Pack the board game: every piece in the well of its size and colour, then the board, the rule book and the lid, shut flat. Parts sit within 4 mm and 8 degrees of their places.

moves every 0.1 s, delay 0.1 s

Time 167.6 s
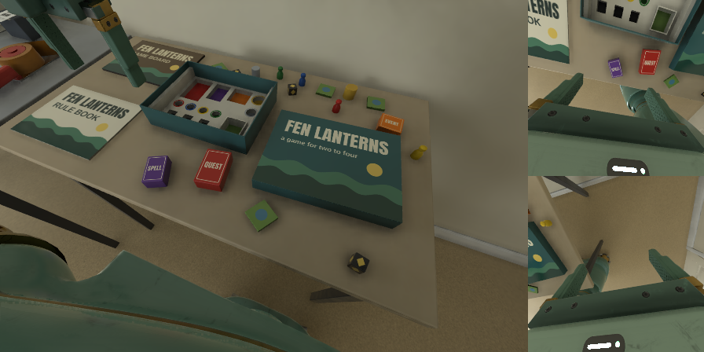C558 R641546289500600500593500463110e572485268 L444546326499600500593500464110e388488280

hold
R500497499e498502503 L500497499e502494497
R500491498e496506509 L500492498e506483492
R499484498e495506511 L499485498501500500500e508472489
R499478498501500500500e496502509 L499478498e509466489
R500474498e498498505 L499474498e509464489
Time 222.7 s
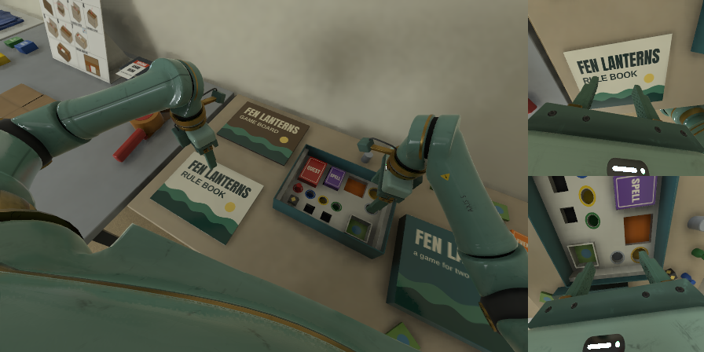C558 R576621313498600501535500594078e599592251 L464611337500600500562500422060e398568310

R564507481499475499500e515504470
R564507480499475499500e513502472
R563507481500474499500e510502476
R564507480500474499500e506502481
R564508480499475499500e504502486
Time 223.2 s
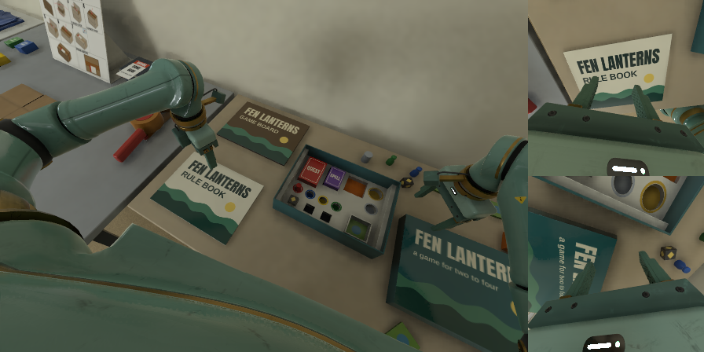C558 R609625303498600500488500599078e607593236 L464611337500600500562500422060e398568310

R564507481499475499500e502501492
R564507481499474499500e502500497
R564507480500474499500e502497503
R564507480500475499500e502495508
R563507480499475498500e503492515
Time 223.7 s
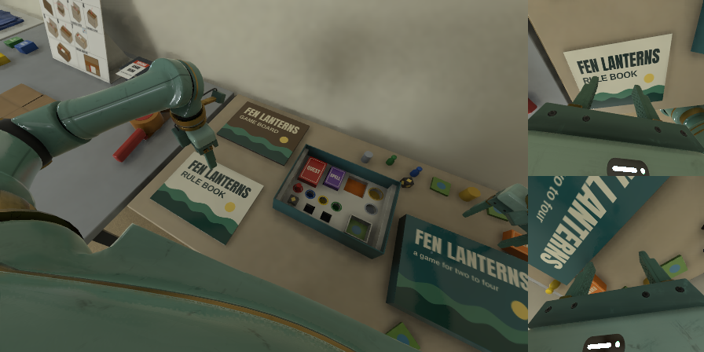C558 R643629293498600499445499583078e609593232 L464611337500600500562500422060e398568310

R560507482499476498500e504488520
R548506485500480499500e505486519
R533504489500486499500e505488515
R517502494499493499500
hold
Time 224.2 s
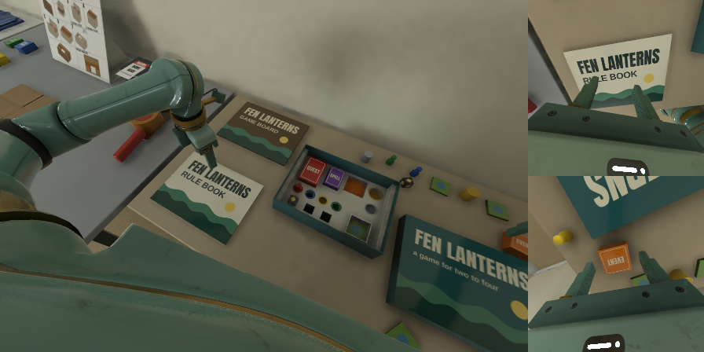C558 R667632286498600499420499559078e612586241 L464611337500600500562500422060e398568310

R500500501500500499500
hold
R499501500
R500506502500500499500e495502507
R500511504e491502512
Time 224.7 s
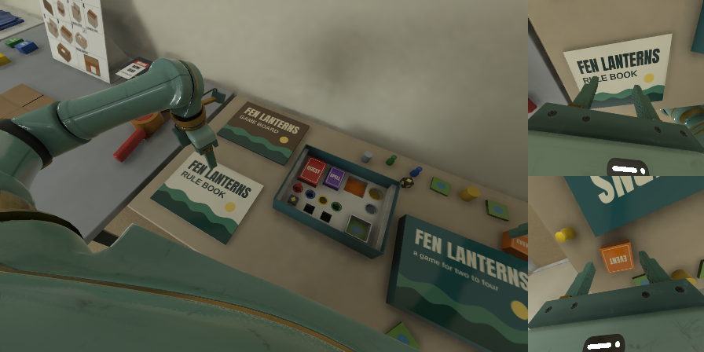C558 R668632286499600499419500559078e612586242 L464611337500600500562500422060e398568310

R499514504
R499513502500500499460
R500508500500500499460
R500503499500500500460
R500502499499500500490
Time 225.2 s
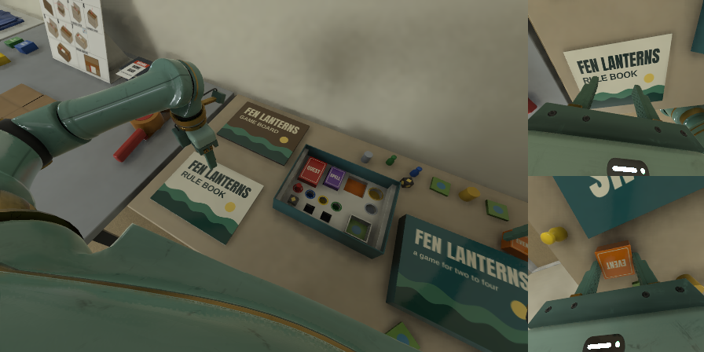C558 R668638287500600499419501559055e609587245 L464611337500600500562500422060e398568310

R500502500499500500490
R500502500500500500490
hold
hold
hold
R494494502
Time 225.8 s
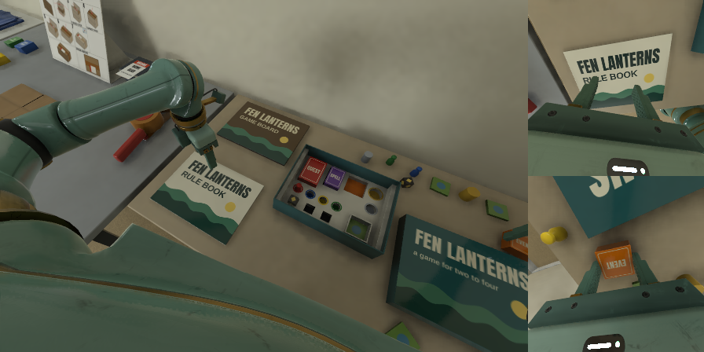C558 R668638287500600499419501559055e609587246 L464611337500600500562500422060e398568310

R484486506500499500500
R466482514500498500500
R450484521
R441485525500498501500
R438486527500498501500
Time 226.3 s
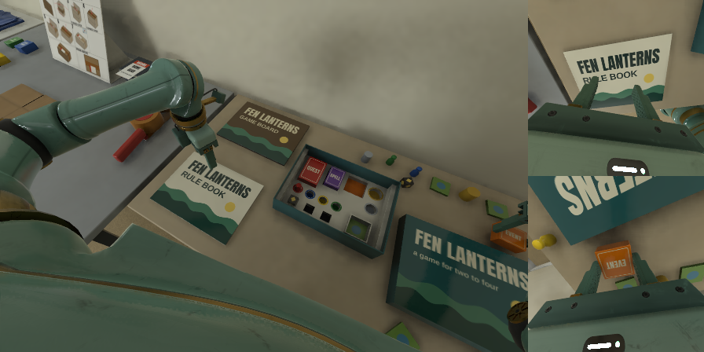C558 R655632292501600499418502557055e604592243 L464611337500600500562500422060e398568310

R438486527500498501500e491507499
R438486527500498501500
R439486526500498502500
R439485526500498502500e501494509
R438485526500498501500e505490512
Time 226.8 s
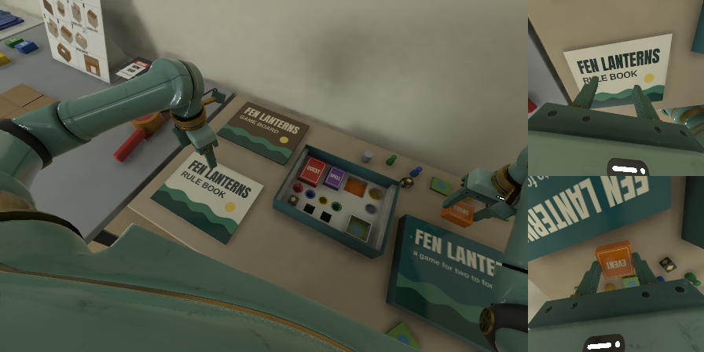C558 R624625306501600499416502555055e599596244 L464611337500600500562500422060e398568310

R439485525500498501500e503488517
R438486526501498501500e498488523
R439486527501498501500e491488527
R439491526500498501500
R442499524500498501500
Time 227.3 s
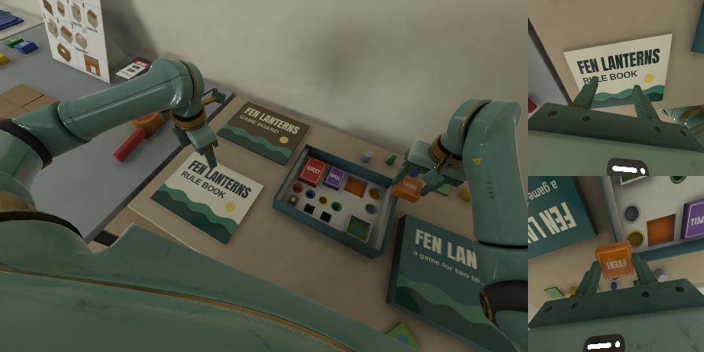C558 R592617320501600499414501551055e599590254 L464611337500600500562500422060e398568310

R453515520
R469528514501499500500
R484533507
R494529502
R498518500
